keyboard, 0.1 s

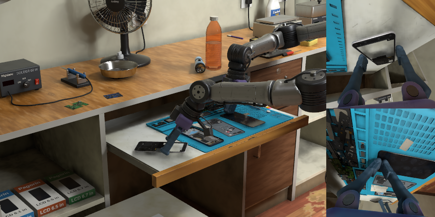R 230 644 1720, -17 98 -12, 57 0 -82, 0. L 4 641 1422, -51 85 11, -20 1 -98, 73. Camera 665, -1 35 94, 100 2 0

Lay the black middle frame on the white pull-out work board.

L> f1 x3
